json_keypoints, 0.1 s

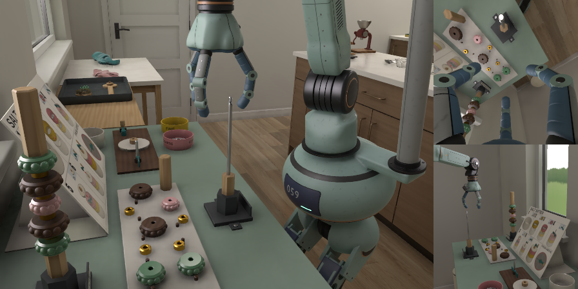R 431 141 290, -1 0 -100, -10 99 0, 85, tips 0 -56 147, 41 24 147, -41 24 147. Camera 765 679 460, -50 -79 -37, -85 53 1
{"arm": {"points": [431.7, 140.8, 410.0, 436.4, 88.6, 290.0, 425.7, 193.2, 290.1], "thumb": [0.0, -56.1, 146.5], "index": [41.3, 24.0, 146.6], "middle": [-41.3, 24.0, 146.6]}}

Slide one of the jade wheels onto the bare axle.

{"arm": {"points": [442.5, 150.4, 384.6, 448.7, 106.3, 264.6, 437.3, 194.6, 264.6], "thumb": [0.0, -47.1, 146.5], "index": [34.6, 20.2, 146.6], "middle": [-34.6, 20.2, 146.6]}}
